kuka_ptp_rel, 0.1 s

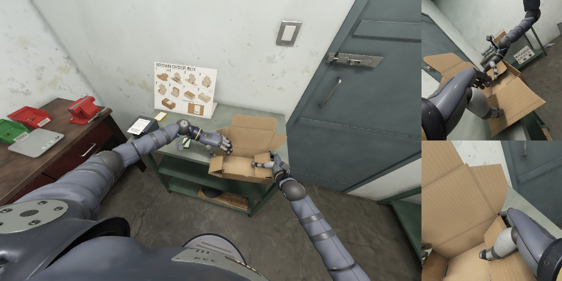R joints 5 28 -29 102 6 -26 93, 557 -113 885, 41 77 -49, 89 -46 2, 81, tips 15 -1 125, 21 97 125, 4 94 125, -12 95 121, -28 96 107. L joints 42 37 -55 80 121 -58 -82, 507 66 917, -1 -51 -86, 2 86 -51, 63, tips 16 -5 124, 21 -82 126, 4 -83 125, -12 -84 121, -28 -86 109. Torso joints 767. Base. Head 15 50. Camera 123 19 1474, 62 17 -77, 26 -97 0

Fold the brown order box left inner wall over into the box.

R: PTP_REL {A1 -0.11, A2 0.03, A3 0.06, A4 0.12, A5 -0.05, A6 0.00, A7 0.01}
R: GRIP(64.7)
L: PTP_REL {A1 -0.05, A2 0.09, A3 -0.01, A4 0.22, A5 -0.04, A6 0.12, A7 0.08}
L: GRIP(48.0)
